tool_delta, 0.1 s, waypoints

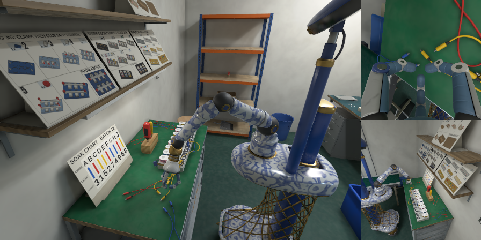R -74 773 762, -22 86 -46, 38 51 77, 20, tips 0 -19 133, 15 9 132, -15 9 133. Base. Camera 837, 0 43 90, 100 0 0

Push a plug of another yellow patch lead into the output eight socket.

R508507537500500499499t500502500i501500500m500500499 B500500500
